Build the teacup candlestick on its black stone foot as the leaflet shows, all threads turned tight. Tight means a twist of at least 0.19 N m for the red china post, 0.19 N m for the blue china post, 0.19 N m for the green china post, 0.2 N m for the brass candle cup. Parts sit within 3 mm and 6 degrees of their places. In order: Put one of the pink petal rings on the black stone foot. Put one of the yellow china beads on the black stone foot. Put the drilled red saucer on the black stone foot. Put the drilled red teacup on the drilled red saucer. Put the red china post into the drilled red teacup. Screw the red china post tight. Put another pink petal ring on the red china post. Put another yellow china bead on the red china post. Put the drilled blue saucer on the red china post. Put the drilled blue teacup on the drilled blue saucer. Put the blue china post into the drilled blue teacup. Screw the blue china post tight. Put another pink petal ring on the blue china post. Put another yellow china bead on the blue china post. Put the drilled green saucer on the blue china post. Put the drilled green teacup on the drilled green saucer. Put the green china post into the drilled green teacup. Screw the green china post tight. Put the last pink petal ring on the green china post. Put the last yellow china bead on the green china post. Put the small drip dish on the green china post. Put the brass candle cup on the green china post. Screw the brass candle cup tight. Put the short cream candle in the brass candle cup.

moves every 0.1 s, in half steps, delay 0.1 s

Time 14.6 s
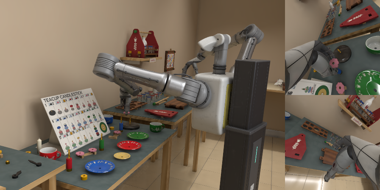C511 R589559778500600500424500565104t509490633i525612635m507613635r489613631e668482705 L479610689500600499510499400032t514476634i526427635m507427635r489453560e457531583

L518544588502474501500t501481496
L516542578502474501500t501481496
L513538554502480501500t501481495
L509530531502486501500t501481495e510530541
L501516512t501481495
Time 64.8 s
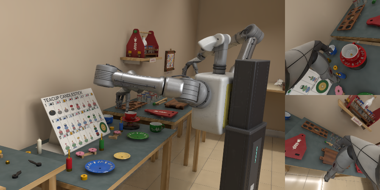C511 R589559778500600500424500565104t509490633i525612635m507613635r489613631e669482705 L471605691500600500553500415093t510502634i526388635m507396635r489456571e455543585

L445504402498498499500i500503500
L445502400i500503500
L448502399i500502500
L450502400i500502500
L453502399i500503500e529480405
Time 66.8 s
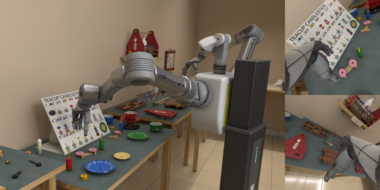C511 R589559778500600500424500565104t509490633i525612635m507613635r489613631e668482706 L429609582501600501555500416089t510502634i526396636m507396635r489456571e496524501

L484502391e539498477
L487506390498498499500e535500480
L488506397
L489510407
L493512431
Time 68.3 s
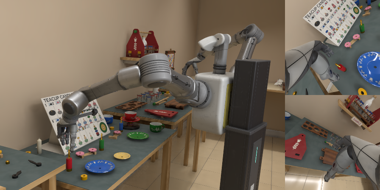C511 R589559778500600500424500565104t509490633i525612635m507613635r489613631e668482706 L423613544501600500556500417073t511494634i525404636m507405635r489456571e508524493

Lt502489500i500511500m500511500
Lt501497500i500504500m500505500
Lt500497500i500504500m500504500
Lt500501500m500501500
L503512499t500490499i500506499m500506499r500500499
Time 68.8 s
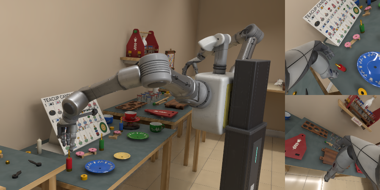C511 R589559778500600500424500565104t509490633i525612635m507613635r489613631e668482706 L423613544501600500555500417052t513484634i525415636m507416635r489456571e508524493

L503528499t500499500i500502500m500502500r500501500
L502542501499500502500t500497500i500504500m500505500
L502548501t500497500i500504500m500504500r500500501
L503548499501500503500i500505500m500505500
L503542499i500505500m500505500
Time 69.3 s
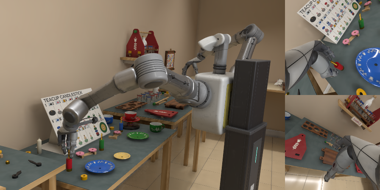C511 R589559778500600500424500565104t509490633i525612635m507613635r489613631e668482706 L423623544500600500555500417040t514478634i525421635m507423635r489457571e504525495

L502526501t500497500i500505500m500505500
Lt500497501i500505500m500505500
Lt500497501i500505500m500505500
Lt501496500i500505500m500505500
Lt501494500i500505500m500505500
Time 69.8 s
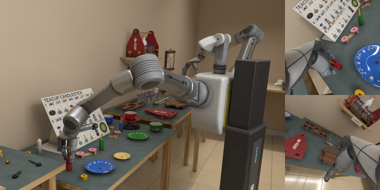C511 R589559778500600500424500565104t509490633i525612635m507613635r489613631e668482706 L423627544500600500556500417027t515474635i525429636m507430635r489457572e501526496

Lt501494500i500505500m500505500
Lt501495500i500505500m500505500
Lt500500499i500506500m500500499
Lt501491498i499504499m500504498r500500499
Lt502478493i498508496m499509495r500500497
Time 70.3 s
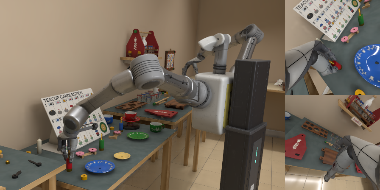C511 R589559778500600500424500565104t509490633i525612635m507613635r489613631e668482706 L423627544500600500555500417020t515471634i526435636m507434635r489457572e501526496

Lt503471491i498510495m499512495
Lt502476492r500500497
Lt502478492r500500497
Lt502478492r500500497
Lt502478492r500500497
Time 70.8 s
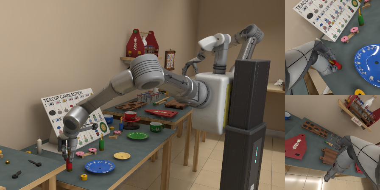C511 R589559778500600500424500565104t509490633i525612635m507613635r489613631e668482706 L423627544500600500556500417016t516467634i526434635m506435635r489456567e501526496

L502488501t502478493r500499497
L504478506t501478493r500499497
L509472527500502500500t501478493r500499497
L511472553500506500500t501478492r500499497
L515472580500508500500t502475491i498513496m500512495
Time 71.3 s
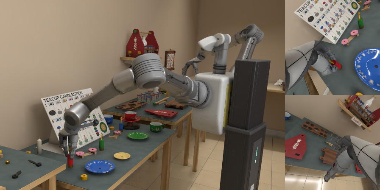C511 R589559778500600500424500565104t509490633i525612635m507613635r489613631e668482706 L424624548500600500555500416016t516467634i526435635m506435635r489455562e502525496

L519470599500510500500t502472489i497514495m500514494r500499499
L521470608500512500500t503469488i497516494m500515493r500499499
L523472608500512500500t502469488
L525472609502510501500t502469488
L525472609502506501500t502469488
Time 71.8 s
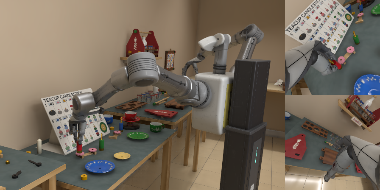C511 R589559778500600500424500565104t509490633i525612635m507613635r489613631e668482706 L429617574500600499546499411016t516467634i526435635m507435635r489454560e497524500

L526472608t502469488m499516493
L528472608t502469488
L530472608502498501500t502469488
L531472606502494501500t502469488
L531472606502490501500t502469488
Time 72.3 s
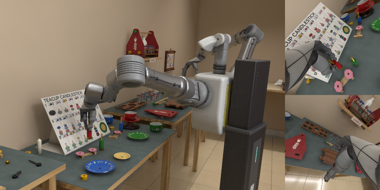C511 R589559778500600500424500565104t509490633i525612635m507613635r489613631e668482706 L436610603500600499545500411016t516467634i526435635m507435635r489454560e487527507

L533470607502488501500t502469488e445512555
L536470606503486499500t502469488
L537468604503482499500t502469488
L539472603500480500500t502469488
L539472603500480500500t502469488
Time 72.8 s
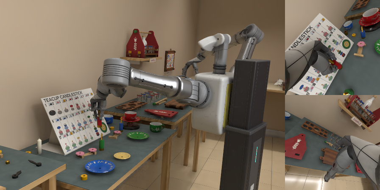C511 R589559778500600500424500565104t509490633i525612635m507613635r489613631e668482706 L444603631500600500557500418016t516467634i526435635m507435635r489454560e473531522

L541474604502482501500t502470488e446506601
L542478602502484501500t502470488
L544480603500484500500t502469488
L546484602500486500500t502469488
L548486603500488500500t502469488
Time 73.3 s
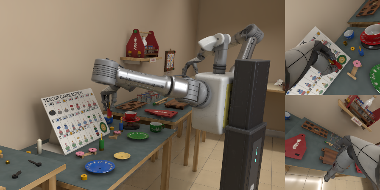C511 R589559778500600500424500565104t509490633i525612635m507613635r489613631e669482705 L455597659500600500569500428016t516467634i526435635m507435635r489454560e459533549

L549490602502490501500t502469488e484502624
L552494601502494501500t502469488
L553498599502496501500t502470488
L554504597500496500500t502470488
L556508596t502470488e516508618
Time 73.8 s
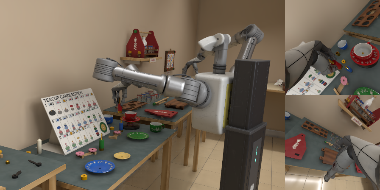C511 R589559778500600500424500565104t509490633i525612635m507613635r489613631e669482705 L468596686500600500574500433016t516467634i526435635m507435635r489454560e456535582

L557510594t502469488e523506613
L554510593t502470488
L546512577502500501500t502470488
L534514556t502470488
L519524530t502470488
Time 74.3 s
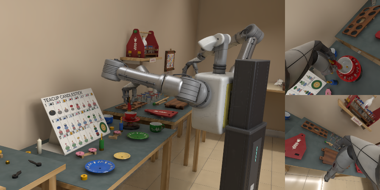C511 R589559778500600500424500565104t509490633i525612635m507613635r489613631e669482705 L482600710500600499575499434016t516467634i526435635m507435635r489454560e462538610

L506536510t502470488
L501544498t502470488
L498540495t502470488e500524504
L499526497t502470488
Lt502470488
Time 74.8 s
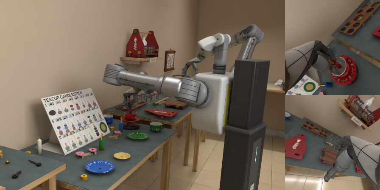C511 R589559778500600500424500565104t509490633i525612635m507613635r489613631e669482705 L483610712500600499575500434016t516467634i526435635m507435635r489454560e463544615

Lt502470488
Lt502470488
L500498496t502470488
Lt502470488
Lt502470488
L501500498500498504500t502470488
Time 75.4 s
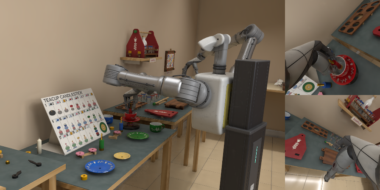C511 R589559778500600500424500565104t509490633i525612635m507613635r489613631e669482705 L483610712500600500575500434016t516467634i526435635m507435635r489454560e463545615

L502502496499498506500t502470488
L504504497t502470488m498516492
L502506496t502470488
L499508497t502470488
L499506497t502470488
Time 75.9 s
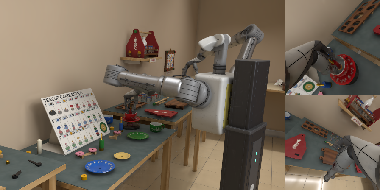C511 R589559778500600500424500565104t509490633i525612635m507613635r489613631e669482705 L484612712497600499575502434015t516466634i526435635m505435635r489454560e464545617

L501506498t502470488
L501504498t502470488
Lt502470488
Lt502470488
Lt501470488
Lt501470488
L500498496500510500500t501470488
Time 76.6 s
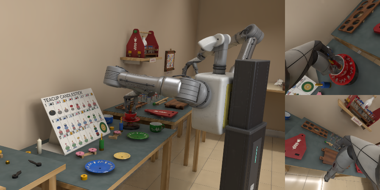C511 R589559778500600500424500565104t509490633i525612635m507613635r489613631e669482705 L484613712497600499575502434015t516466634i526435635m505435635r489454560e464547617

L500498496500530500500t501470488
L500498496500556500500t501470488e482496460
L500500496500584500500t501470488
L502500496500602500500t501470488e481482445
L502502496501608498500t501470488
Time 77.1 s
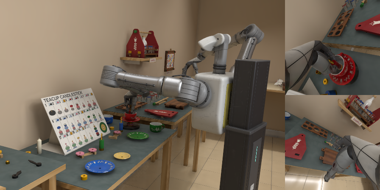C511 R589559778500600500424500565104t509490633i525612635m507613635r489613631e669482705 L484613712496600500537501407015t516466634i526434635m505435635r489454560e460546609

L502504496501602498500t500471488e505436489
L499502497501586498500t500471488
L499504497501574498500t500470488
L498504499500570500500t500470488m501515493
L499506497500578500500t500470488
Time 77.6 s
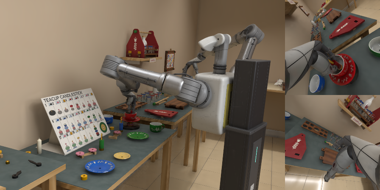C511 R590559778500600500424500565104t509490633i525612635m507613635r489613631e669482705 L484614712498600502458501409015t516467634i526435635m505435635r489454560e461534606

L501506498501586498500t500470488i497516494e504584540
L501506498499596497500t500470488
L501506498498604499500t500470488
L502506496498608499500t500470488e554544609
L504506497498608499500t500470488
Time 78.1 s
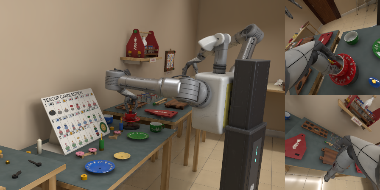C511 R589559778500600500424500565104t509490633i525612635m507613635r489613631e669482706 L483614712500600504404501471015t516467634i526435635m507435635r489454560e464551619

L504506497497608501500t500470488
L502506496499608502500t500470488m499515493e606510622
Re497500505 L504506497497578501500t500470488
L504506497497536501500t500470488e547502544
Lt500470488
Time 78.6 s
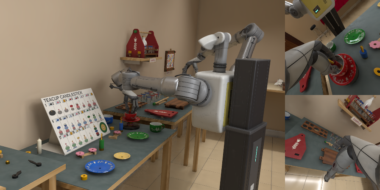C511 R590560778500600500424500565104t509490633i525612635m507613635r489613631e669480706 L484614712503600502414502550015t516467634i526435635m507435635r489454560e484554645

Lt500469488
Lt499472490i497514495m499513495
L504504497t499487497i499506498m500506498
L504502497500498500500t500501500i501500500m501500500
L504500497498490504500i500499500m500499500
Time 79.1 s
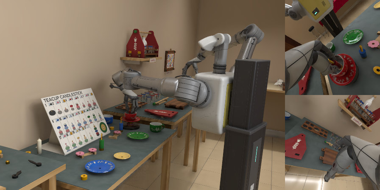C511 R589559778500600500424500565104t509490633i525612635m507613635r489613631e669482705 L484614712503600502414502552016t516468634i526435635m507435635r489454560e485554646

L504502497495478506500
L502500496495450504500t500500499i499499500m500499500
L502500496499420502500t500501500i500498500m500498500e433496430
L500498496502402501500t499504500i500494500m500494500r500501502
L500496496503396499500i500494500r500501505e424488398
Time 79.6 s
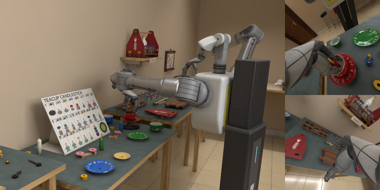C511 R589559778500600500424500565104t509490633i525612635m507613635r489613631e669482705 L484614713499600499401499510022t515471634i526432635m507432635r489454560e477553638

L500496496503394499500t500502500i500496500r500501506
L500496496501394498500t500499500r500501506e450462405
L502498496504398497500r500501506
L501498498503404499500r500501505e484424440
L502498496503414499500r500501503
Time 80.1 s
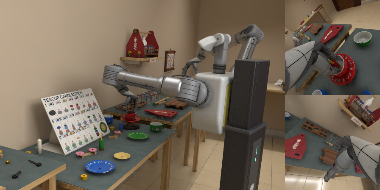C511 R589559778500600500424500565104t509490633i525612635m507613635r489613631e669482705 L484614713499600498433498426028t515472634i526427635m507428635r489456569e462544613

L501496498504430500500e519402494
L501496498504442500500e531404514
L500496496503448499500
L504500493500444500500
L503502495500430500500e481542488
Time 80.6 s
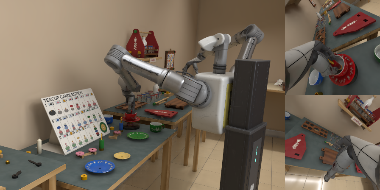C511 R590559778500600500424500565104t509490633i525612635m507613635r489613631e669482705 L484614712500600499485499401028t515472634i526427635m507428635r489457571e466522611

L499498497503416499500
L500496500504406500500e498538521
L502498501502400501500
L502498501499396502500
L501498498499394502500e540502579
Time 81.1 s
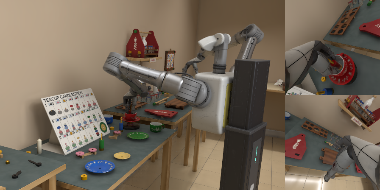C511 R589559778500600500424500565104t509490633i525612635m507613635r489613631e669482705 L484614712501600500562499422028t515472634i526427635m507428635r489457571e464530613

L502498496499396502500
L502498496499396502500e554504584
L502498496497394501500
L502498496497402501500e557512577
L504500497497438501500
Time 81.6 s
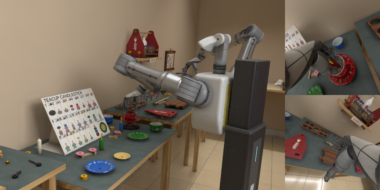C511 R589559778500600500424500565104t509490633i525612635m507613635r489613631e669482705 L483614712501600501600499505028t515472634i526427635m507428635r489457571e476532633

hold
hold
hold
L502498496
hold
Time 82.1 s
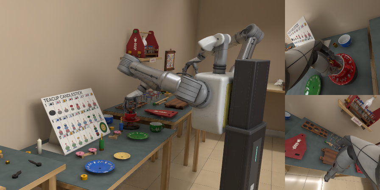C511 R589559778500600500424500565104t509490633i525612635m507613635r489613631e669482705 L484614712500600501597500523028t515472634i526427635m507428635r489457571e480533639

L501496498t500497500i500504500m500503500
L501494498t501494500i500507500m500507500
L501494498500504500500t501491500i500507500m500505500
L501496498500512500500t501496500i500505500m500505500
L501498498500536500500t500496499i499504499m499504499
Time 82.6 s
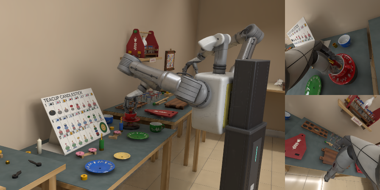C511 R589559778500600500424500565104t509490633i525612635m507613635r489613631e669482705 L484613712500600500598500521019t516467635i526432636m507431636r489457571e480533639

L501500498500570500500t501484495i498509497m499509496r500500498
L501502498501596498500t503473489i497515494m499514493r500500497e452492435
L501502498501604498500t503470487i497516494m499515492r500500497
L501502498503606499500t503469487i497516494m499516493r500500497e449502420
L501504498501604498500t503470487r500500497
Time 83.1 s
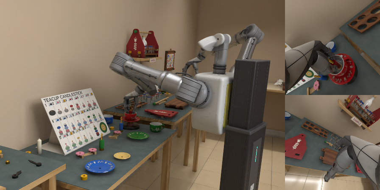C511 R589559778500600500424500565104t509490633i525612635m507613635r489613631e669482705 L484614712500600499587500450015t516466634i525434635m506434635r489457568e471531626

L501504498501604498500t503470488r500500497e463502427
L501504498501604498500t503470487r500499497
L501504498501594498500t502470488r500499497
L501504498502576496500t502470487i498516494r500499497
L503504499500562496500t502470488r500499497e519454512
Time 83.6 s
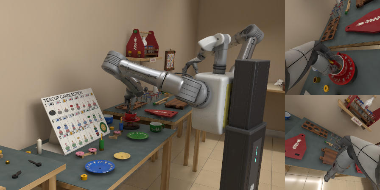C511 R589559778500600500424500565104t509490633i525612635m507613635r489613631e669482705 L484614712499600499514499401015t516466634i525434635m505434635r489456563e463529609

L503504499499556497500t502470488e544424541
L502504501500550500500t502470488r500499499e541442543
L502504501500542500500t501470488m501514494r500498499e503508515
L502504501500538500500t501469488
L503504499498538499500t501469487i498514495
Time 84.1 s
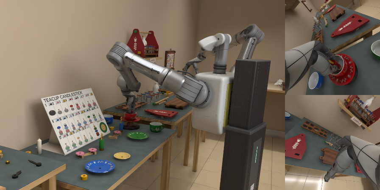C511 R590559778500600500424500565104t509490633i525612635m507613635r489613631e669482705 L484614712499600500468500405015t516467634i525435635m506435635r489454560e468518613

L503504499498540499500t501468487
L503504499498554499500t501469487
L503504499499578497500t501469487
L503504499497598496500t501469487e515598559
L504504500497606496500t501469487
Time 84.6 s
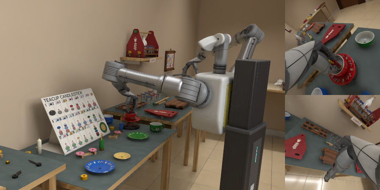C511 R590559778500600500424500565104t509490633i525612635m507613635r489613631e669482705 L484614712499600500424499435015t516467634i526435635m506435635r489453560e462540612

L504504500496606498500t501469488e558548606
L505504498498606499500t500469488
L505504498498606499500t500469488
Re495504504 L505504498496606498500t500469488e602512617
L505504498496582500500t500469488
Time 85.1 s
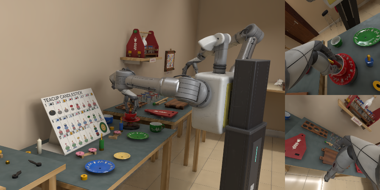C511 R589559778500600500424500565104t509490633i525612635m507613635r489613631e669482706 L483614712500600501403499525015t516466634i526434635m506434635r489453560e476552636

L506502496497542501500t500469488
L506502496497512501500t500469487
Lt500469487
Lt500469487
Lt500469488
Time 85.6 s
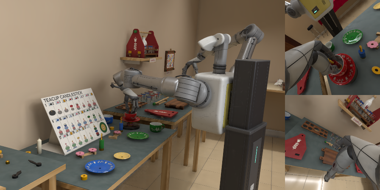C511 R589559778500600500424500565104t509490633i525612635m507613635r489613631e669482705 L483614712499600500414499551015t516466634i526434635m506434635r489453560e486552647

Lt500469488
Lt500469488e505522503
Lt499469487e504536502
Lt499469487e504538500
Lt499479493i498510497m500509496e508530506
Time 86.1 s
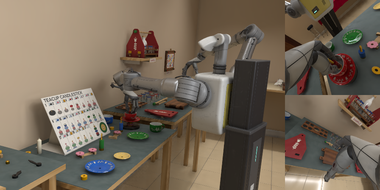C511 R589559778500600500424500565104t509490633i525612635m507613635r489613631e669482705 L483614712499600500414499551015t516466634i526434635m506434635r489453560e486555646

L506500496t500495499i500502499m500502499
L506498496498494499500t500501500i500499500m500499500
L506498496500484500500
L506498496500466500500i499499500m500499500
L505498496501436498500t500500499m500499500e448504449
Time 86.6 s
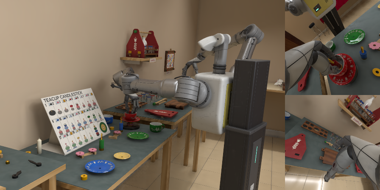C511 R589559778500600500424500565104t509490633i525612635m507613635r489613631e669482705 L484614713499600500410499544020t515469634i526433635m506433635r489453560e484559645

L502498496501410498500t500502500i500496500m500496500
L501498494501396498500t500503500i500495500m500495500r500502504
L501498494501394498500r500503507
L500498496502394496500r500503507e442504398
L500498496502396496500t500499500r500501506
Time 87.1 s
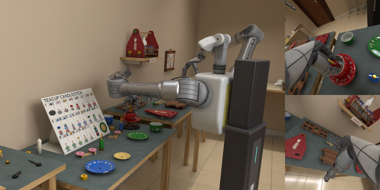C511 R589559778500600500424500565104t509490633i525612635m507613635r489613631e669482705 L484614713498600499407498463028t515472634i526428635m506428635r489456565e467561623

L500498496504398497500t500499500r500501504
L502500496503400499500r500500503e474470437
Re495504502 L504498497503402499500r500500502e483492453
L504498497503404499500e492530471
L502498496503400499500
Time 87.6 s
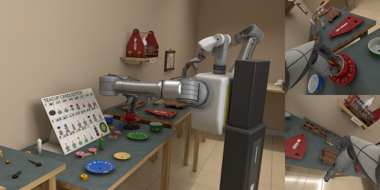C511 R590559778500600500424500565104t509490633i525612635m507613635r489613631e669482705 L484614712500600498472498404028t515472634i526427635m506428635r489456571e458556604

L501500498503396499500
L500500500502394501500
L500498500502394501500
L501498498501394503500
L499500497499394502500e538502584
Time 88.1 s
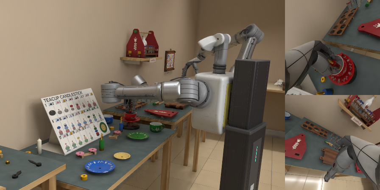C511 R589559778500600500424500565104t509490633i525612635m507613635r489613631e669482705 L484614712502600500560499420028t515472634i526427635m506428635r489456571e460566608

L498498499499394502500e542486589
L501498498497394501500e546456591
L502498496496394503500e553428594
L499494497496398503500e555408586
L499494497498432504500e541436557
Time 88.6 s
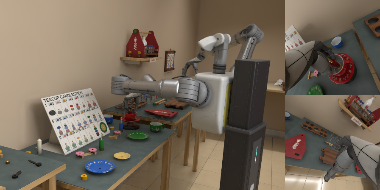C511 R589559778500600500424500565104t509490633i525612635m507613635r489613631e669482705 L484614713501600501600498502028t515472634i526427635m506428635r489456571e471559629

L499494497498470504500
L498496495
hold
hold
hold
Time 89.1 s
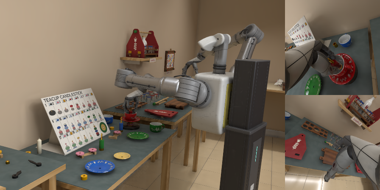C511 R589559778500600500424500565104t509490633i525612635m507613635r489613631e668482705 L484614712500600500597500524028t515472634i526427635m506428635r489456571e476551636

hold
L498500495
hold
hold
L501498498
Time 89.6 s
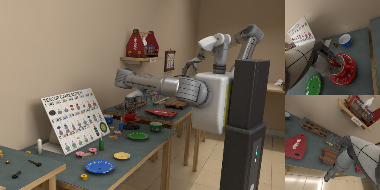C511 R589559778500600500424500565104t509490633i525612635m507613635r489613631e669482705 L484614712500600500597500524028t515472634i526427635m506428635r489456571e476551636

hold
L501496498t500498500i500503500m500503500e502492501
L501494498t501494500i500507500m500506500e504482505
L501494498500506500500t501491500i500507500m500505500e502478501
L501494498500512500500t501496500i500505500m500505500e499476497
L501500498501532498500m500502499
